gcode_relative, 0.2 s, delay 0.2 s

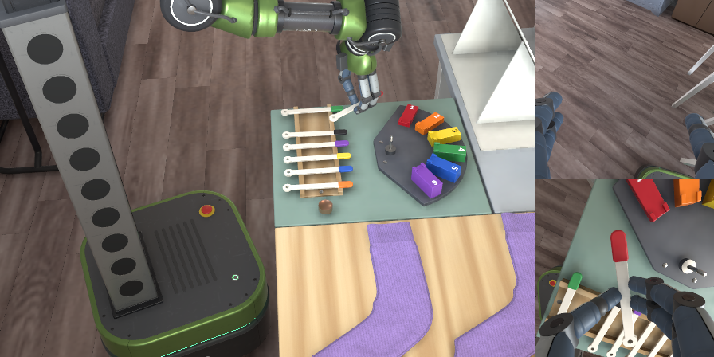R 449 -254 858, 2 -6 -100, 22 -97 6, 7, tips 0 -12 145, 12 12 146, -12 12 146. L 311 420 991, 69 13 -71, 18 -98 0, 126, tips 0 75 145, 12 -74 147, -12 -74 147. Base. Camera -58 -1256 1780, 20 67 -71, 93 -35 -7

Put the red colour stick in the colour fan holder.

T1 G91 G1 X18.5 Y-14.6 Z-0.1 A-0.3 B0.4 C7.8 S0.0
